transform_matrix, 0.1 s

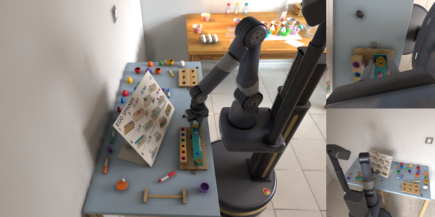R 321 85 54, -1 0 -100, -93 -36 1, 37. Base. Camera 407 874 957, 8 -71 -70, -100 -6 -5
matrix: 0.356 -0.935 -0.008 0.321 -0.935 -0.356 -0.003 0.085 0.000 0.008 -1.000 0.054; gripper: 0.037
base: 0.000 0.000 0.000

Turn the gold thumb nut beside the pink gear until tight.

matrix: 0.753 -0.658 -0.004 0.321 -0.658 -0.753 0.001 0.085 -0.004 0.002 -1.000 0.055
